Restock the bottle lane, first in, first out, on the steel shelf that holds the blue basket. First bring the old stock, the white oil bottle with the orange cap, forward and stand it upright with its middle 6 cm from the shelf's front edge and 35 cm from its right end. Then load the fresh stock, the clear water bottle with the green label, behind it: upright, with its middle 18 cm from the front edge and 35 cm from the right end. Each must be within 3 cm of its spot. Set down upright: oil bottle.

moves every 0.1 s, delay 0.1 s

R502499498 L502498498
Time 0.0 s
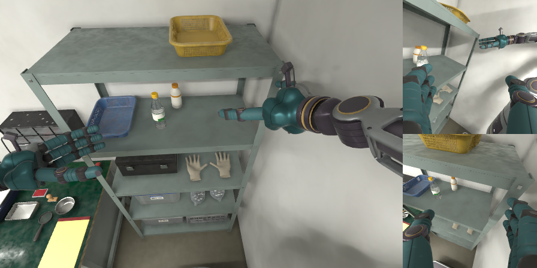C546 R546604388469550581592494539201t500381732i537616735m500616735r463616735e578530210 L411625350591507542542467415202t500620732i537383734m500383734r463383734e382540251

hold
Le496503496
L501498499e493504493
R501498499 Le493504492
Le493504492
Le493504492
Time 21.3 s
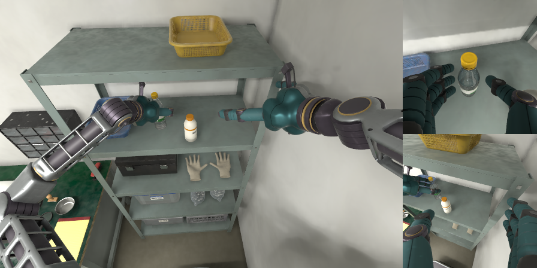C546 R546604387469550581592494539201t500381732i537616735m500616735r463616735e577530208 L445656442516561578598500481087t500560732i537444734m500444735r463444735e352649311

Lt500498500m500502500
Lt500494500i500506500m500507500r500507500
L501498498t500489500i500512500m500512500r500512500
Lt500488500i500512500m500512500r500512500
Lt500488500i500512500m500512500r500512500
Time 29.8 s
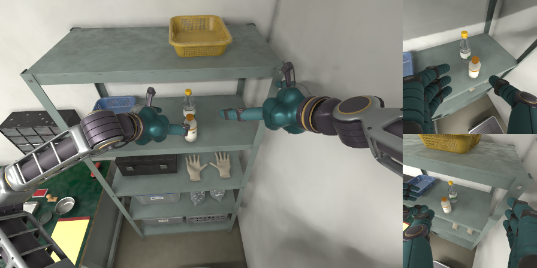C546 R546604388469550581592494539201t500381732i537616735m500616735r463616735e578530209 L468636396531562572592500461109t500570732i537433735m500433735r463432734e349637308

hold
hold
L502498499
hold
hold
L500498499
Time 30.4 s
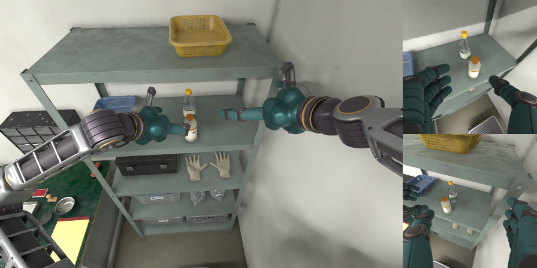C546 R546604388469550581592494539201t500381732i537616735m500616735r463616735e577530209 L469636396530563572592500461109t500570732i537433735m500433735r463432734e350637308

hold
hold
hold
hold
hold
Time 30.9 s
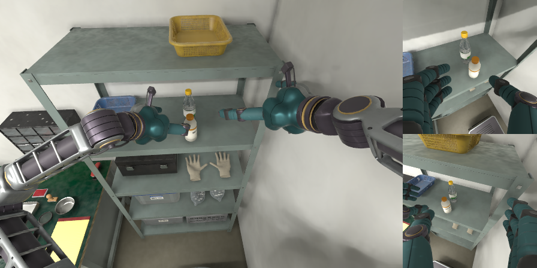C546 R546604388469550581592494539201t500381732i537616735m500616735r463616735e577530209 L469636396530563572592500461109t500570732i537433735m500433735r463432734e349637308

hold
L501498498
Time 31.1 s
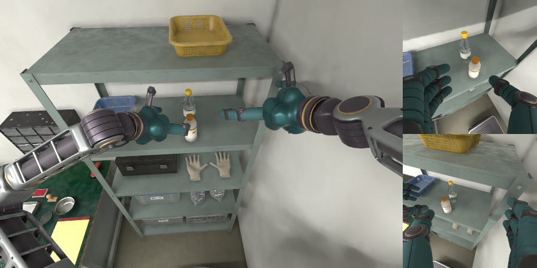C546 R546604388469550581592494539201t500381732i537616735m500616735r463616735e577530209 L469636396530563572592500461109t500570732i537433735m500433735r463432734e349637308

done
